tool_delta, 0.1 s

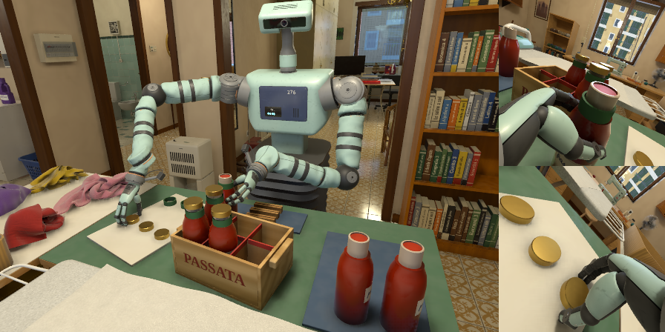R -407 514 888, 0 100 0, -42 0 -91, 54, tips 13 6 104, 18 72 105, 3 73 105. L -78 407 825, -87 43 -24, -27 0 96, 59, tips 13 -4 105, 18 -74 105, 4 -77 105. Base. Camera 534, -1 36 93, 100 3 0

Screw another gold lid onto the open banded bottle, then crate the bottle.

R499500501500500499495t500504500i500496500m500497500 L501500499500500500485t504464493i499524497m501513499 B500500500
